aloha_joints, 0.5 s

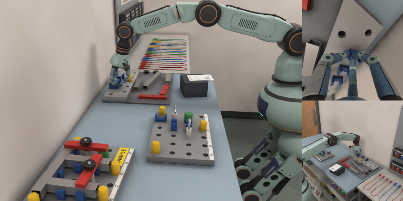R joints -1 61 41 0 58 1, 731 11 903, 22 0 -98, 98 1 22, 8, tips 0 -17 147, 8 5 147, -8 5 147. Torso joints 277. Base. Camera 425 1221 1370, 11 -91 -41, -99 -12 0
[-0.016, 1.058, 0.708, -0.005, 1.019, 0.009, 0.06, 0.000, -0.017, 0.147, 0.008, 0.005, 0.147, -0.008, 0.005, 0.147, 0.277, 0.000, 0.000, 0.000]

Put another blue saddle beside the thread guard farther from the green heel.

[-0.016, 1.043, 0.702, -0.004, 1.041, 0.008, 0.00, 0.000, -0.010, 0.144, 0.002, 0.001, 0.143, -0.002, 0.002, 0.143, 0.277, 0.000, 0.000, 0.000]
